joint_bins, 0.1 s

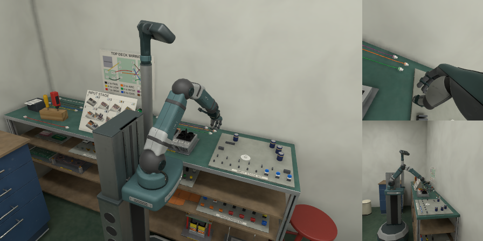R joints -76 31 96 16 12, 187 614 130, -12 4 -99, 40 92 -2, 21, tips 16 29 125, 24 64 125, 6 65 125. Torso joints 608. Base. Camera 457 -719 867, -32 83 -45, 93 37 4

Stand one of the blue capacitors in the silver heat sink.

132 139 110 135 129 56 128 128 128 128 128 128 128 128 128 128 128 128 128
